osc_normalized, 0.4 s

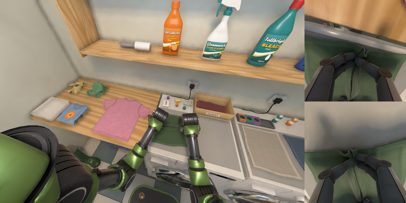R 571 -80 19, 0 1 -100, -100 -3 0, 4, tips 0 -10 143, 12 11 145, -12 11 145. L 555 90 19, 0 0 -100, 99 16 0, 0, tips 0 8 141, 12 -9 144, -12 -9 145. Base. Camera 110 22 757, 66 19 -73, 27 -96 0

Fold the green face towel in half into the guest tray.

[-0.002, -0.001, 0.021, 0.000, 0.000, 0.000, 0.82, 0.000, -0.042, 0.013, 0.000, 0.033, 0.012, 0.000, 0.033, 0.007, 0.002, -0.001, 0.027, 0.000, 0.000, 0.000, 0.84, 0.000, 0.058, 0.025, 0.000, -0.048, 0.019, 0.000, -0.049, 0.015, 0.000, 0.000, 0.000]
